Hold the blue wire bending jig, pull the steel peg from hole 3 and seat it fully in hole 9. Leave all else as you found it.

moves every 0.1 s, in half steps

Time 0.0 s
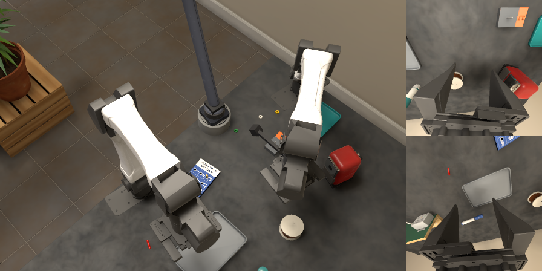C559 R482756342500600501582499558075 L542766382499600501582500557075

L500500500500500500497
R502500506498490498500 L496500502500502504500
R504498516494476496492 L488498504500508510491
R507500532490452494500 L474498508498516518500
R509500550486428490492 L460498511498524528488
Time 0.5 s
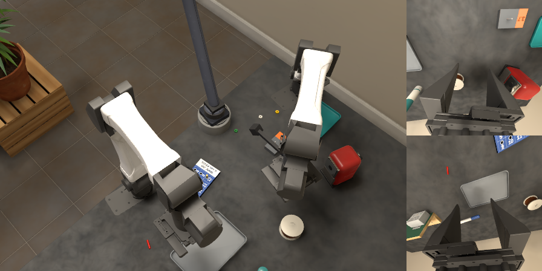C559 R483756345502600500575499566059 L540766383496600502584502555053

R511504562484408490500 L448500515495530538500
R509510566484398494490 L440498515491534544486
R509518568486392498500 L434496517487538550500
R511524570488390502491 L428496515483538554487
R509530570488392506500 L426498513481540556500
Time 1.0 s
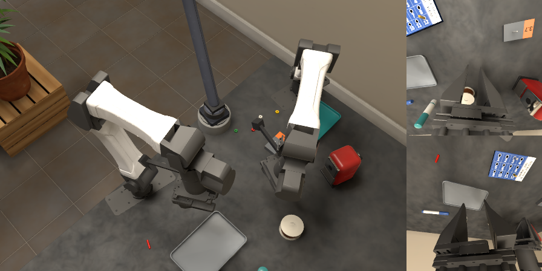C559 R485758359507600496522502598040 L532769387476597504589521540024

R509532570488392510492 L424502511481538556488
R507536568488394512500 L426504511479538558500
R505538566488396514494 L426506511479538558494
R505538564490398514500 L424506513477538558500
R507538564490398516500 L424504511475538558495
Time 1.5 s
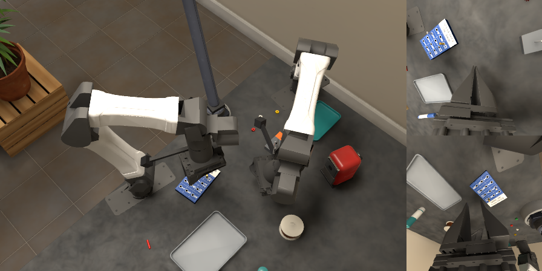C559 R486764374503600495456506590026 L522774390451587506585547522000

R509540562490398516500 L422504511475536558500
R509546562490398518500 L420502513475536558500
R505548560490402518500 L424504513475534554500
R501548554490406516497 L426506513477534550500
R499542544492420512500 L436508513479530544500
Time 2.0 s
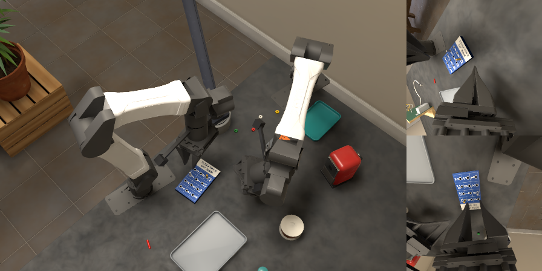C559 R486771386496599490412502548023 L510776393431571509572570502000

R499534532494436508500 L448510509483524536500
R502524520496456504500 L464512507490518528500
L478514508
hold
R504508498
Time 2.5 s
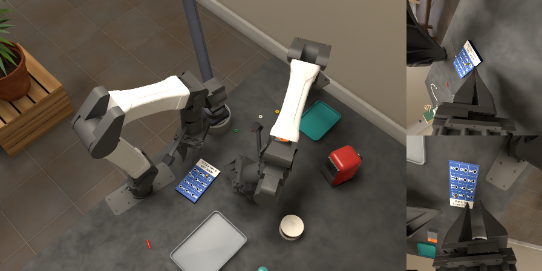C559 R485774390497599488404500527023 L505776394423563510562578491000

hold
L494512506
R500506496496496502500
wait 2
R500510494 L488516508504502506500
R504514490496494502500 L476520510502502512500
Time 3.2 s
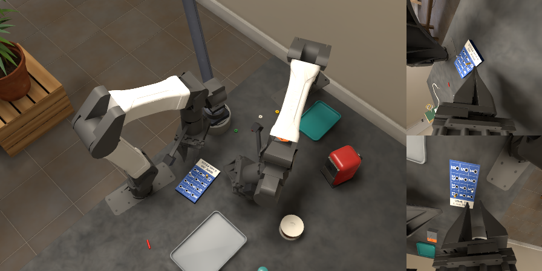C559 R486775390497599488404500526023 L505776393422562509561578490000

R504522484496496504500 L466528513502502516500
R502528478496496506500 L460534517502504518500
R500534474496498506500 L462538515500504518500
R498534476496498506500 L468538511
R498534480496498506500 L478536510502502512500
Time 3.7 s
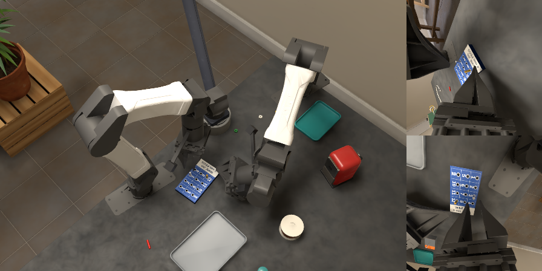C559 R485779387494599486404497526023 L500781396418557510556582489000

R500530486 L486530508
R500526488 L490524506
R500522492498498502500 L492520508504502504500
L498526508506500500500
R500514494 L504540512506500492500
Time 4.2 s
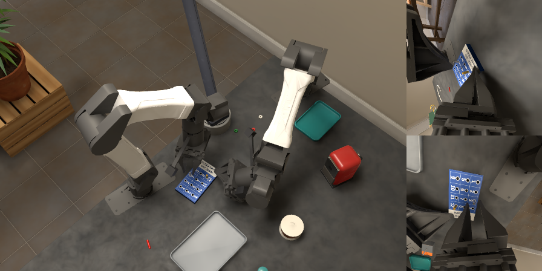C559 R485782386492599486403496526023 L499783396417555510554584488000

L516566516508498482500
L530594521509496468500
L546624527511494456500
L561652533513492442500
L567660535513492438500
L569660535
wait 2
R500510494
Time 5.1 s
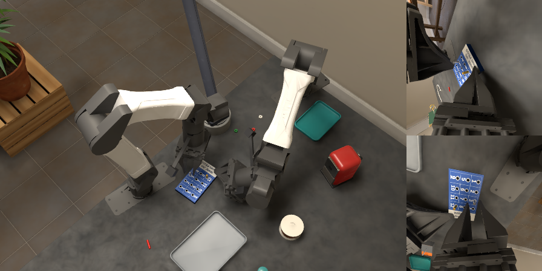C559 R485783386493599486403496526023 L499785396418555511554583489000

R502512496
R502516494
R500518494496498502496
R500518494
R498518494496498502496
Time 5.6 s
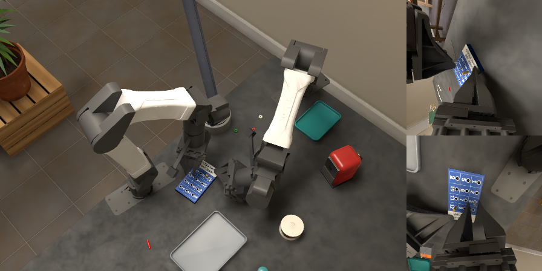C559 R485784386492599486403496526019 L499785396417555511554583489000

hold
R498512494
R498510494
hold
hold
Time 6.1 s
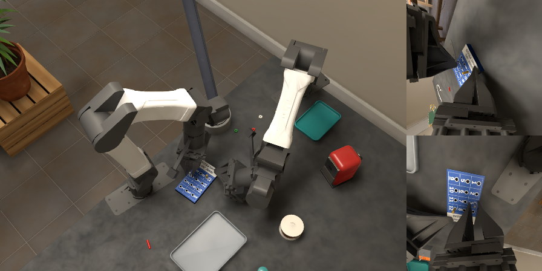C559 R485786386492599485403496526015 L499785396417555511554583489000

R498506494498500502497
hold
R498506494498498502488
hold
hold
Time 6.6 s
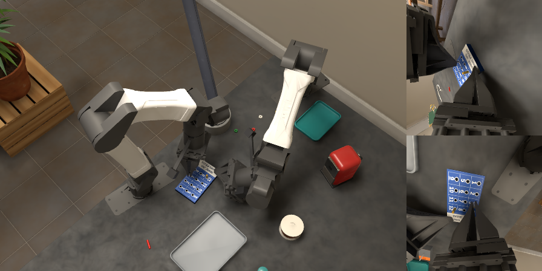C559 R485786386492599485403496526005 L499785396417555511554583489000

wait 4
R498498496
R496492498
R498482500498500500500
R502474502
R504470502500500498500
R506472502500500496500
hold
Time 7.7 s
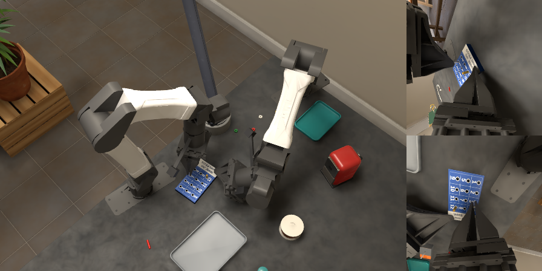C559 R485783386491598485403495525005 L499785396417555511554583489000

hold
R506488502
hold
hold
R504486502500500498500
R500480498500498500500
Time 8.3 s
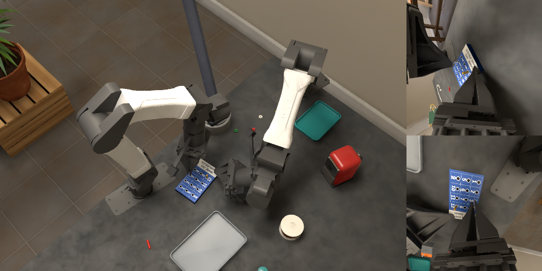C559 R485782386491599485403495525005 L499785396417555511554583489000

R502474494498496500500
R506470490498494498500
R510470480500494496500
R513472468
R511478452
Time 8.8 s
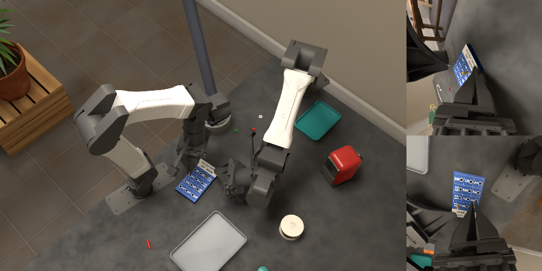C559 R486779383492599486403495525005 L499785396417555511554583489000

R507486440500496498500
R503496436
R499504438500494502500
R495510448498494502500
R497512460498494502500
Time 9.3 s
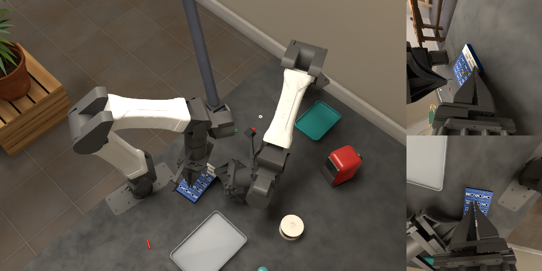C559 R486779373491599487404495528005 L499785396417555511554583489000

R500510472
R502510480498496500500
R502510486
R500510490498496502500
hold
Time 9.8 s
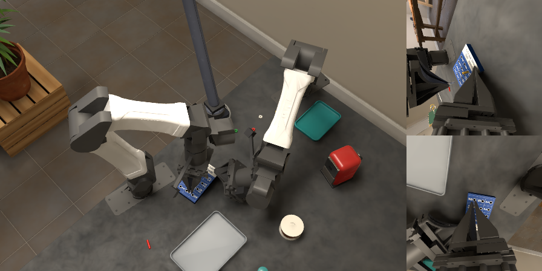C559 R486780371491599486404495526005 L499785396417555511554583489000

R498508494498498502500
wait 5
R498508496
R500512498
R502514500
R502516500
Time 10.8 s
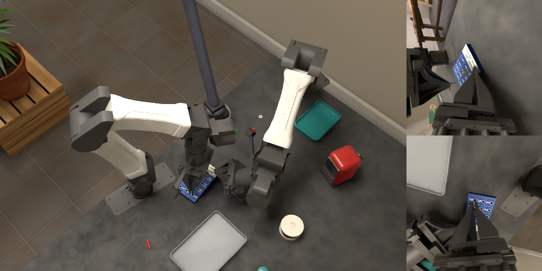C559 R487781371491599486403495525005 L499785396417555511554583489000

R500516500
R500518500
R498518500
R498518500
R498518500
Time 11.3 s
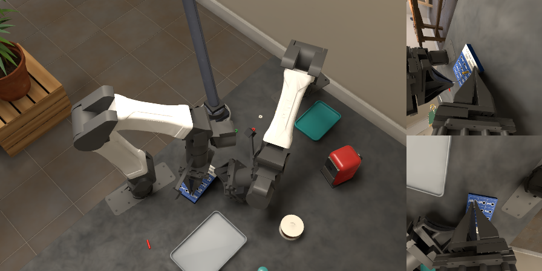C559 R487783371491599486403495525005 L499785396417555511554583489000

R498516500
R496516498
R496514500
R496514500
R494516500498500502500
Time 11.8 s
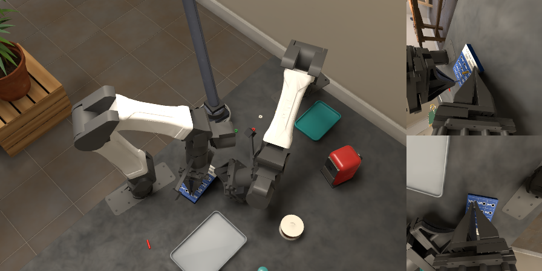C559 R487784372491599486403495525005 L499785396417555511554583489000

hold
hold
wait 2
R496512502502500504500
R496516502504500504500
R494520504506502504500
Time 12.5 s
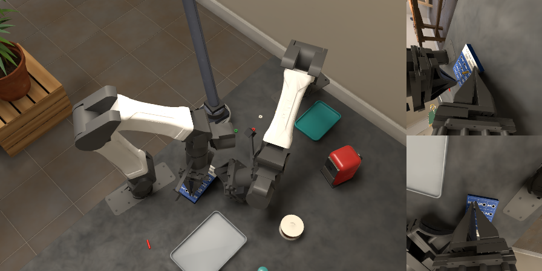C559 R487786372491599486403495525005 L499785396417555511554583489000

R494522506508502504500
R494520508
R492522510510502504500
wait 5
R494514506504500502500 L567654529509492438500
R496508502502500502510 L568652525
hold
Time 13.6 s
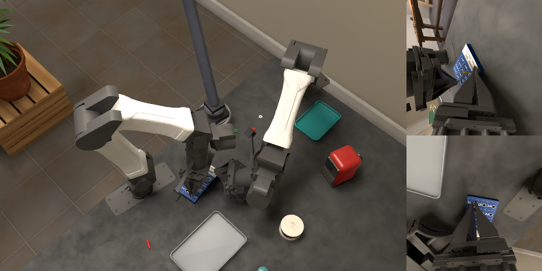C559 R487786372491599487404494526007 L499785396417555511554583489000

hold
R494506502
R494506502502500504509
R492506502
R490504502 L564644523507494440500
R490496502 L544610519507494456500
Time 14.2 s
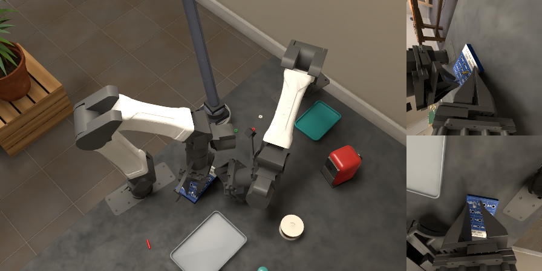C559 R487786372490599488404494526024 L499785396417555511554583489000

R490484502500500504500 L524566512506496474500
R490468504 L510522506504500488500
R494450508 L504480504502502498500
R498430510502502498500 L508448502500504502500
R494416510 L516420498496504502500
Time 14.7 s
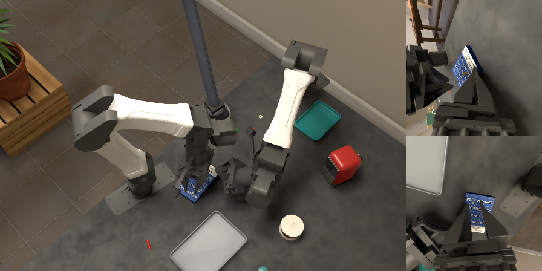C559 R486781372490599487403493525024 L500783397417555511554583490000

R484412510 L526398490
R476416510 L532382485490500504500
R474430510500500504500 L538390481
R478446508500500502500 L536410485494498502500
L526442496
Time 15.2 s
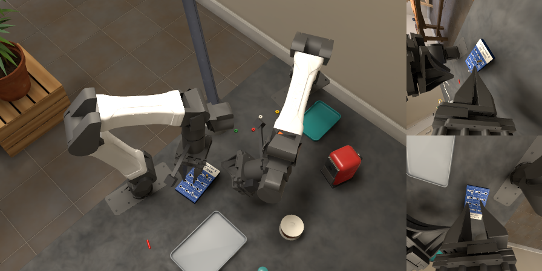C559 R485768374492599488403495524024 L505767392417555507554583486000

R488478504 L516464504
hold
hold
R500492504502502498500
R502492504
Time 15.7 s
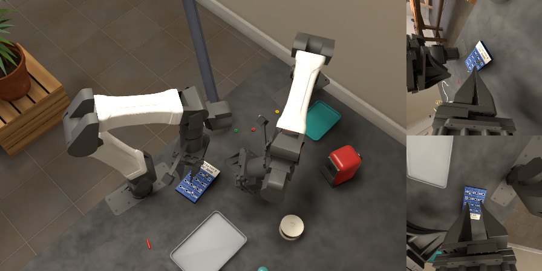C559 R483767373490599487403493525024 L506766393418556509555583489000

hold
hold
R504492504
hold
hold
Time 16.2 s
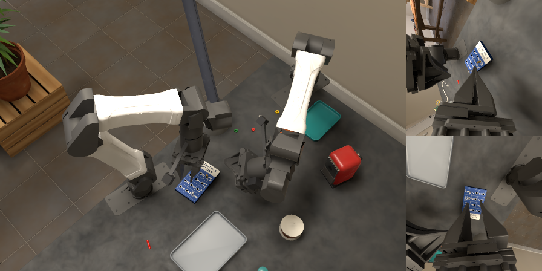C559 R483767373490599487403493525024 L507766393418556509555583489000

hold
hold
hold
hold
hold
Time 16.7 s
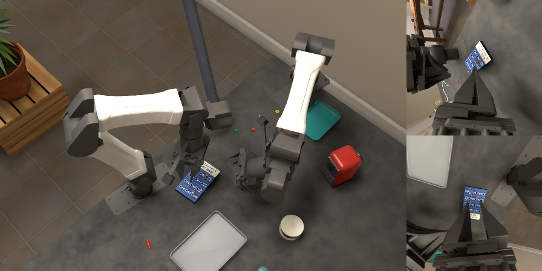C559 R483767373490599487403493525024 L507766393418556509555583489000

done
